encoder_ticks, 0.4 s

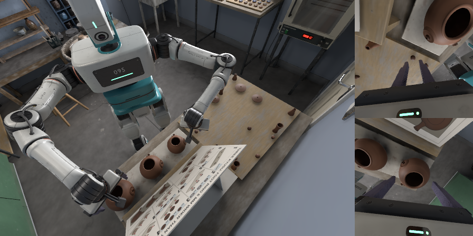R joints 105 17 -118 57 -65 92 -2, 555 -195 143, -17 -13 -98, 60 -80 0, 128. L joints 82 45 -90 102 -88 104 24, 388 257 72, -29 18 -94, -54 -84 0, 36. Torso joints 367. Base. Camera 766 70 836, -53 13 -84, 37 93 -9
3248,2242,709,2702,1303,3090,2022,128,2985,2565,1024,3205,1044,3229,2322,36,367,0,0,2048

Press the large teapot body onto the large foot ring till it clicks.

3268,2250,716,2711,1307,3108,2025,67,2985,2565,1024,3205,1044,3229,2322,36,367,0,0,2048
